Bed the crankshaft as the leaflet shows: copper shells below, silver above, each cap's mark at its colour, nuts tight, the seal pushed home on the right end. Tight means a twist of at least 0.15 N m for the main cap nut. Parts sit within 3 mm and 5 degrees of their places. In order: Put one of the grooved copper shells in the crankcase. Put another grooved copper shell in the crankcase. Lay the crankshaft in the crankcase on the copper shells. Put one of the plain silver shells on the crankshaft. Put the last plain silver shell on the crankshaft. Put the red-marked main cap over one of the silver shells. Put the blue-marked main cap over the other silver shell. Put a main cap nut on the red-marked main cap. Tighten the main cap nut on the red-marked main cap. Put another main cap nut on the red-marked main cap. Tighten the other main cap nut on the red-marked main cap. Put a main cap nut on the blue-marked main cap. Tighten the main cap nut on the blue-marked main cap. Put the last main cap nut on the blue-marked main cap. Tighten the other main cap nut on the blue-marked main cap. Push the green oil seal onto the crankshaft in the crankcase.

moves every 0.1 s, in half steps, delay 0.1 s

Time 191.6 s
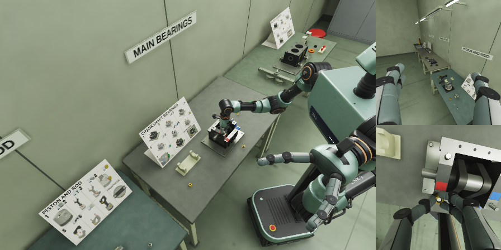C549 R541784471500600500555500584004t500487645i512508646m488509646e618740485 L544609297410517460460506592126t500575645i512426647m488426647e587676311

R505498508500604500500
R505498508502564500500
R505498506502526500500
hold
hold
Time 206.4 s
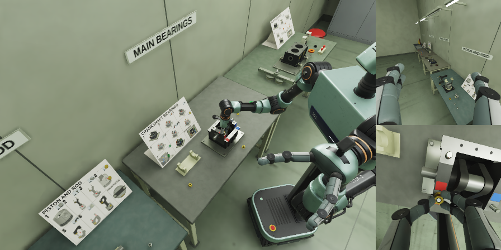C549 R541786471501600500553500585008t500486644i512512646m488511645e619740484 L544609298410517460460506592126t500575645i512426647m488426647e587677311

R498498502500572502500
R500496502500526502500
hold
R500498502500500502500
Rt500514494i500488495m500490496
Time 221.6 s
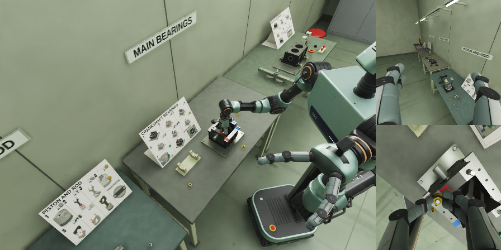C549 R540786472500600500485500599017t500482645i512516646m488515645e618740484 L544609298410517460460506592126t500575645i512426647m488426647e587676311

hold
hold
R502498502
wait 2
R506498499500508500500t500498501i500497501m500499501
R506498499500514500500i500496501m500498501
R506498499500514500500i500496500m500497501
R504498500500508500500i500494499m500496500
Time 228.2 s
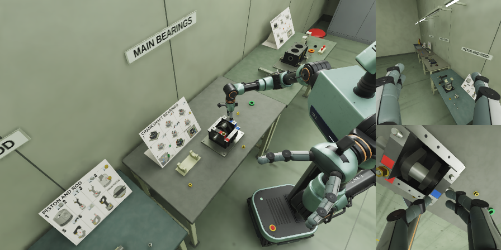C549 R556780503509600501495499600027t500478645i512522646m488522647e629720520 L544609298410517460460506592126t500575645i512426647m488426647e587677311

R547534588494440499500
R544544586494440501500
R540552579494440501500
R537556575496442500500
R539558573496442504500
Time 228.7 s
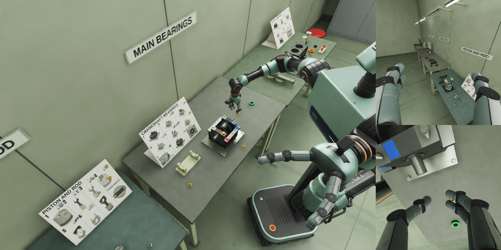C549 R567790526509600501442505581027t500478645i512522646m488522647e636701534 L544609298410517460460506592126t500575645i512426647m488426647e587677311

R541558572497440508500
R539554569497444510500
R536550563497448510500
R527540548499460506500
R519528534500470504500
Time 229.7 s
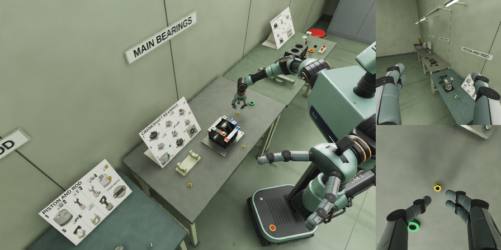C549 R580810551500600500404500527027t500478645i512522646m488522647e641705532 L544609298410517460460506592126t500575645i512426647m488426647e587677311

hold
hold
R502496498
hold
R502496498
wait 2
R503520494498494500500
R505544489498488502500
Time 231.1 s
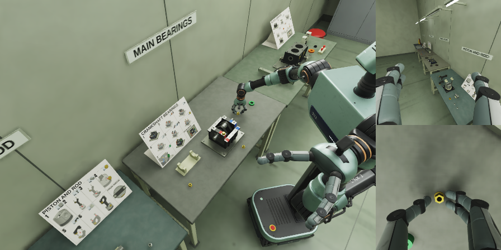C549 R580822549500600499402500521027t500478645i512522646m488522647e640717524 L544609298410517460460506592126t500575645i512426647m488426647e587677311

hold
hold
hold
Rt500504500i500496500m500495499
Rt500505500i500495500m500494499
Rt500505500m500494500
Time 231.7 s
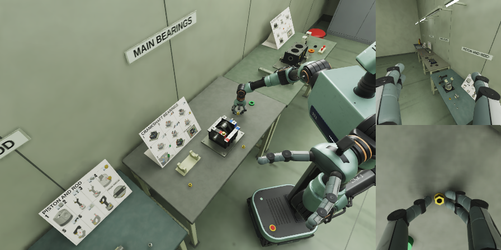C549 R580823549500600499402500521023t500479645i512520646m488519647e639718523 L544609298410517460460506592126t500575645i512426647m488426647e587677311

Rt500505500i500495500m500495500
Rt500505500i500495500m500495500
Rt500505500i500495500m500495500
Rt500505500i500495500m500495500
Rt500502499i500499499m500499499
Rt500504497i500497498m500497498
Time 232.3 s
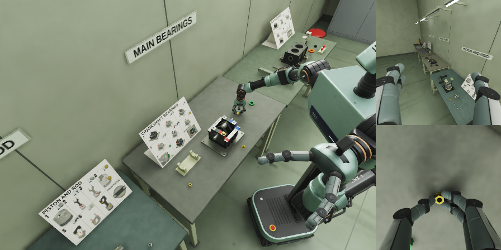C549 R580823549500600499402500521010t500486646i512513647m488513647e639718523 L544609298410517460460506592126t500575645i512426647m488426647e587677311

R502498500t500508496i500495498m500494497
Ri500494498m500493497
hold
hold
R502486498
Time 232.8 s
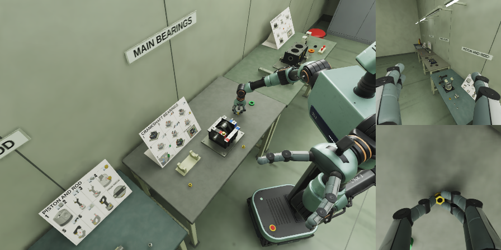C549 R580823549500600499402500521008t500488645i512513646m488513646e639718523 L544609298410517460460506592126t500575645i512426647m488426647e587677311

R497470492500496500500
R486450479500472500500
R474436464500446500500
R466428455500426500500
R461424450500414500500
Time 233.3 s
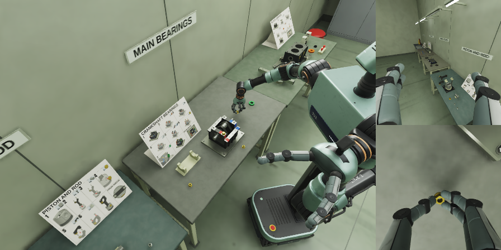C549 R577814545500600500400500500008t500488645i512513646m488512646e641711528 L544609298410517460460506592126t500575645i512426647m488426647e587677311

R459422448500408500500
R457420446500404500500
R459420446500406500500
R459420446500406500500
R457426446498406500500
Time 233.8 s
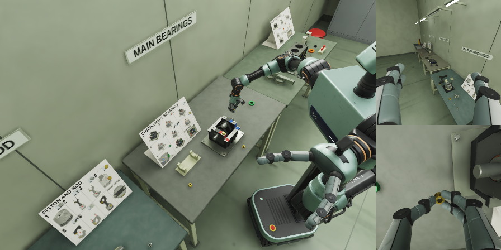C549 R565794531500600501435500424008t500488645i512513646m488512646e637700535 L544609298410517460460506592126t500575645i512426647m488426647e587677311

R454430442498406500500
R449448435500406500500
R443468427500404500500
R438486424500408500500
R436494422502408500500
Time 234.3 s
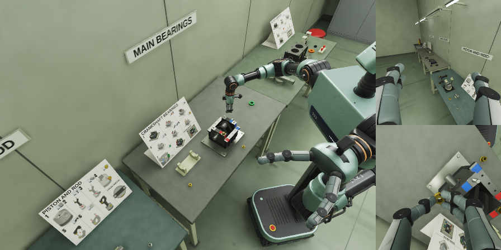C549 R551778514500600500517500402007t500488645i512513646m488512646e629710528 L544609298410517460460506592126t500575645i512426647m488426647e587677311

R436498420502406500500
R438498420500406500500
R443498425500412502500
R447498433500418502500
R459498446500434500500
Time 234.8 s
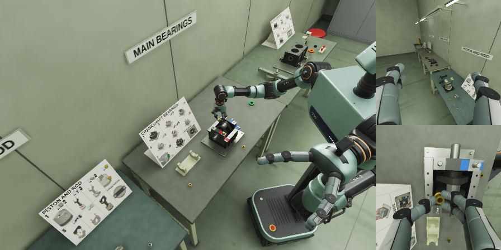C549 R533778494500600500586500448007t500488645i512513646m488512646e612730501 L544609298410517460460506592126t500575645i512426647m488426647e587676311

R472498462502454500500
R486498479502474502500
hold
hold
hold
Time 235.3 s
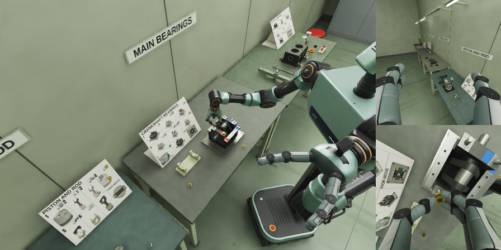C549 R526778484500600501599500484007t500488645i512513646m488512646e605732490 L544609297410517460460506592126t500575645i512426647m488426647e587676311

hold
hold
hold
R502498502
hold
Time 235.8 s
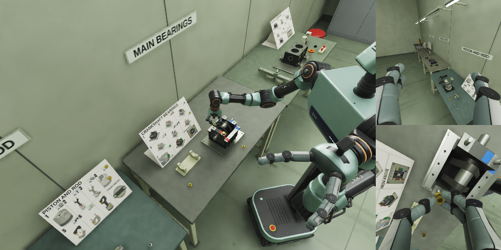C549 R526778485500600501599500484007t500488645i512513646m488512646e605732490 L544609298410517460460506592126t500575645i512426647m488426647e587676311

hold
R504498500
hold
R502504500497500494500
R498514500497498486500
R496516500496498484500
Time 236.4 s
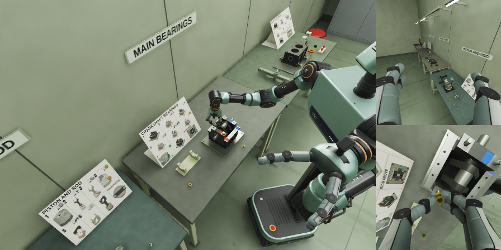C549 R526779485501600500599499483007t500488645i512513646m488512646e604732490 L544609298410517460460506592126t500575645i512426647m488426647e587676311

hold
hold
hold
hold
hold
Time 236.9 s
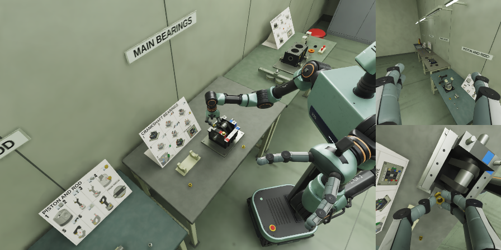C549 R525781485508600498598491484007t500488645i512513646m488512646e600730488 L544609298410517460460506592126t500575645i512426647m488426647e587676311

R502500498
R502504498
R502506500
R502508500
R502510500
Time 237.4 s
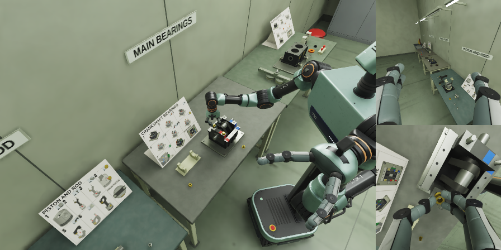C549 R525782485508600498598491484007t500488645i512513646m488512646e600730488 L544609298410517460460506592126t500575645i512426647m488426647e587676311

R504510500
R504510500
R504510500
R504508500
R504498500
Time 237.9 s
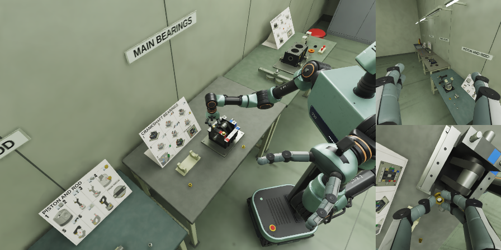C549 R525784485508600498598492484007t500487645i512512646m488511646e600731487 L544609298410517460460506592126t500575645i512426647m488426647e587676311

hold
hold
R504498500
hold
hold
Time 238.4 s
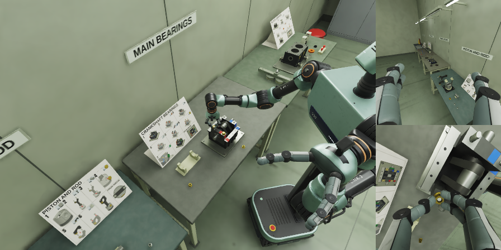C549 R525784485508600498598492484007t500487645i512512646m488511646e600731487 L544609298410517460460506592126t500575645i512426647m488426647e587676311

R508498499500502500500t500510497i500493497m500493498
R510498501500506502500t500518492i500486494m500487495
R510498501503512510500t500527485i500480490m500481491
R510498499506522516500i500482491
R510498499503542512500t500528484i500482491m500481491
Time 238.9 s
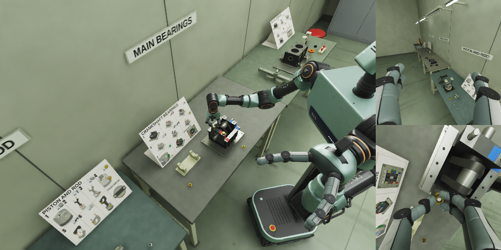C549 R525784485503600499597497478004t500487645i512509645m488509645e603732488 L544609298410517460460506592126t500575645i512426647m488426647e587676311

R508498499500564504500
R508498499500588500500
R508498499500606500500
R508498499500610500500
R506498497500616498500
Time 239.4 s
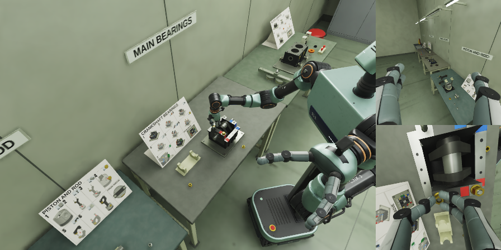C549 R526784485499600500557500418004t500487645i512509645m488509645e606733489 L544609298410517460460506592126t500575645i512426647m488426647e587676311

R506498497500614498500
R506498497500616500500
R506498497500616500500
R506498497500616500500
R504498498500614500500
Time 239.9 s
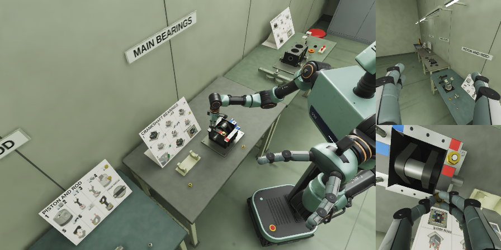C549 R526784485500600500456500410004t500488645i512509645m488509645e606733489 L544609298410517460460506592126t500575645i512426647m488426647e587676311

R504498498500614500500
R504498498500612500500
R502498500500612500500
R502498500500612500500
R502498500500614500500
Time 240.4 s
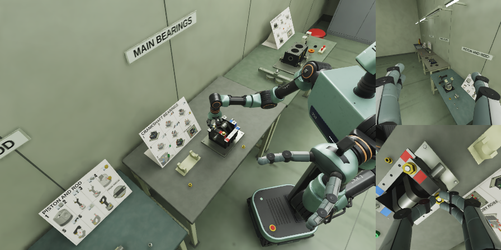C549 R526785485500600500400500495004t500488645i512509645m488509645e606733489 L544609298410517460460506592126t500575645i512426647m488426647e587676311

R502498502500612500500
R502498502500614500500i500483492
R502498502500612500500
R502498504500614500500
R502498504500612500500
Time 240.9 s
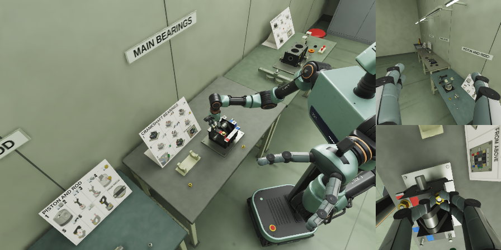C549 R526785484500600500447499585004t500488645i512509645m488509645e606733489 L544609297410517460460506592126t500575645i512426647m488426647e587676311

R504498504500612500500
R504498504500616500500
R504498504500614500500
R506498503500612500500
R506498503500612500500
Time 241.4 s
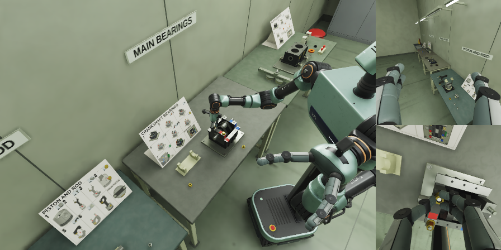C549 R526785484500600500548500588004t500488645i512509645m488509645e606733489 L544609297410517460460506592126t500575645i512426647m488426647e587676311

R506498503500614500500
R508498503500604500500
R508498503500568500500
R508498501500524500500
hold
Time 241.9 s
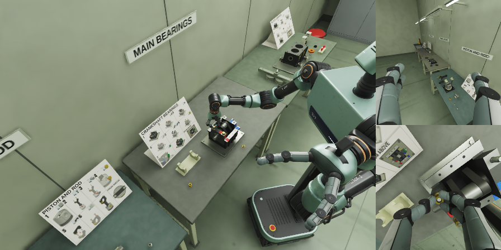C549 R525785485500600500597500525004t500488645i512509645m488509645e606733489 L544609298410517460460506592126t500575645i512426647m488426647e587676311

hold
R504496500500500500500
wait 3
R504498500500500500500
hold
hold
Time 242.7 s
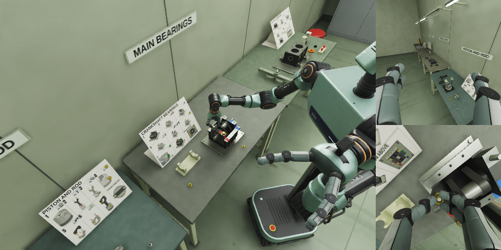C549 R525785485500600500597500523004t500488645i512509645m488509645e605733489 L544609298410517460460506592126t500575645i512426647m488426647e587676311

Rt500528483i500484492m500482491
R502498500500500500500
hold
hold
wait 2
R506498501500496502500t500516492i500491496m500489496
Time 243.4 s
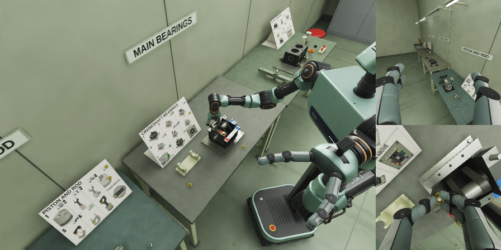C549 R525785485500600500597500523004t500488645i512509645m488509645e605733488 L544609298410517460460506592126t500575645i512426647m488426647e587676311

R508498501500492502500t500502500i500499500m500499500
R508498501500488500500t500499500i500501500m500501500
R508498501500480500500t500498499i500503500m500503500
R506498501500444500500t500498499i500504500m500504500
R504498502500406500500t500497499i500506500m500507500
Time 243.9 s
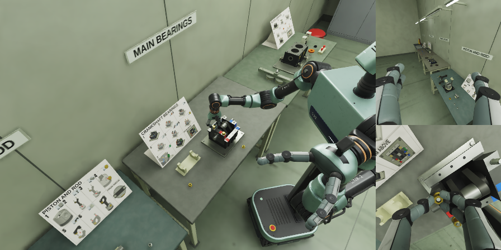C549 R526785485500600500595500532010t500484646i512511645m488510645e606733489 L544609298410517460460506592126t500575645i512426647m488426647e587676311

R502498500500388500500t500497500i500506501m500507501
R502498500500384500500
R502498500500384500500t500499500i500503501
R502498500500382500500
R502498500500384500500
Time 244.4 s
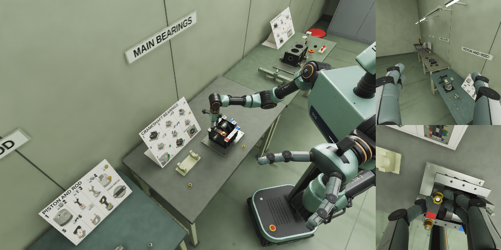C549 R526785485500600500525500597021t500480645i512518646m488518646e606733489 L544609298410517460460506592126t500575645i512426647m488426647e587676311

R502496500500384500500
R502496500500382500500
R502498500500384500500
R502498500500384500500
R504498500500382500500
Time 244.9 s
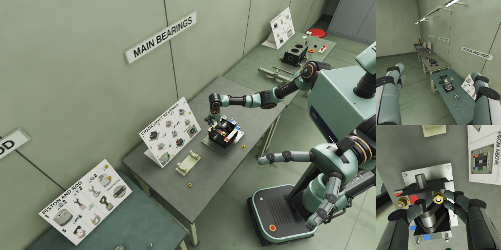C549 R526785485500600500426500567022t500479645i512518646m488518646e606733489 L544609298410517460460506592126t500575645i512426647m488426647e587676311

R504498500500384500500
R502498500500386500500
R502498500500386500500
R502498500500384500500
R502498500500386500500
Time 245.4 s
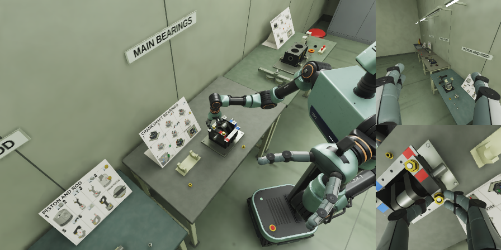C549 R526785485500600500406500465022t500479645i512518646m488518646e606733489 L544609298410517460460506592126t500575645i512426647m488426647e587676311

R502498500500384500500
R502498500500382500500
R502498500500384500500
R502496500500384500500
R502496500500384500500
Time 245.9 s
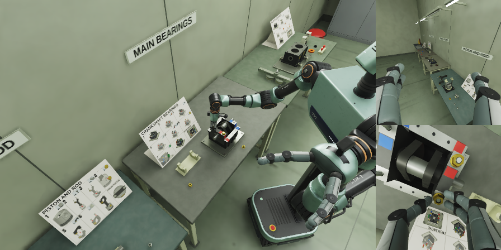C549 R526785485500600500487500401022t500479645i512518646m488518646e606733489 L544609298410517460460506592126t500575645i512426647m488426647e587676311

R504498500500384500500
R504498500502382500500
R504498502500384500500
R506500501500394500500
R506500501500434500500
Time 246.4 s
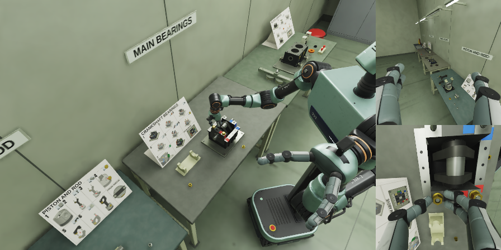C549 R526785485500600500582500443022t500479645i512518646m488518646e606733489 L544609298410517460460506592126t500575645i512426647m488426647e587676311

R504498500500476500500
Rt500501500
hold
R502498500500508500500t500504500i500496500m500496500
R498498498500546500500t500501500i500495500
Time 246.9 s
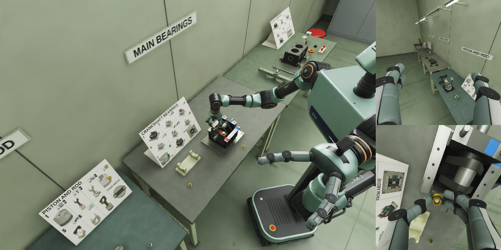C549 R527785485500600500595500470022t500479646i512518646m488518646e606733489 L544609298410517460460506592126t500575645i512426647m488426647e587676311

R496498496500582500500t500499500m500495500
R498498496500574500500t500501500i500499500m500498500
R500498498500548500500t500509497i500496498m500496498
R502498500500548500500t500504500i500497500m500498500
R502496500500566500500
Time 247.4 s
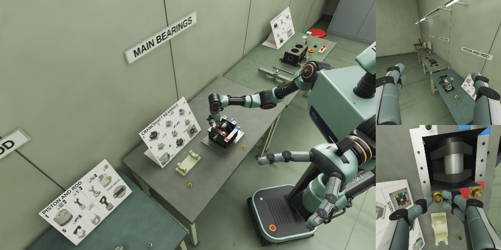C549 R526785485501600500569500427013t500483645i512514646m488513646e605733488 L544609298410517460460506592126t500575645i512426647m488426647e587676311

R502496500500586500500t500509497i500493498m500494498
R502498500500602500500t500520490i500486493m500486494
R504498500500610500500t500523488i500484492m500485493
R504498500502612500500t500515493i500489495m500492497
R504498498502614500500t500516492i500487494m500491496
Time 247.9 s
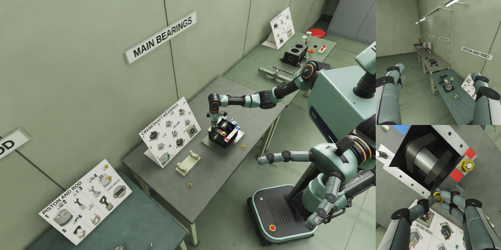C549 R525785485500600499492499400008t500485645i512512646m488509645e605733489 L544609298410517460460506592126t500575645i512426647m488426647e587676311

R506498497500612500500t500518491i500485493m500490495
R504498498500614500500
R504498496500614500500
R504496496500612500500t500519491
R502496496500614500500
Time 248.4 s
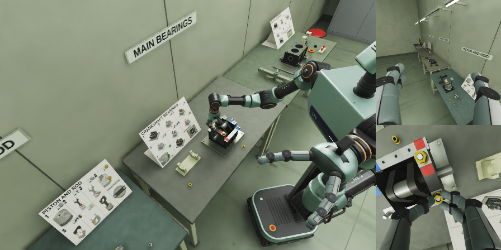C549 R526785485500600500409500458008t500485645i512512646m488509645e605733489 L544609298410517460460506592126t500575645i512426647m488426647e587676311

R502498496500612500500t500519490i500484493m500489495
R501496494500612500500
R500496496500616500500
R500498496500614500500
R498496496500612500500
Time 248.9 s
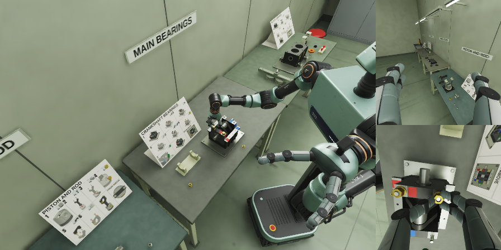C549 R526785485500600500419500559008t500485644i512512646m488509645e606733489 L544609298410517460460506592126t500575645i512426647m488426647e587676311

R498496496500612500500
R498496498500612500500
R496496498498612500500
R496496498498614502500
R498496500500614502500
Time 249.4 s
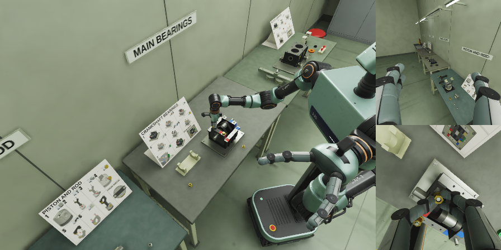C549 R526785485501600500512500599008t500486644i512512646m488509645e605733488 L544609298410517460460506592126t500575645i512426647m488426647e587677311

R498498500500614502500
R498498502500614500500
R498496502500608502500i500483492
R498496502500570502500
hold
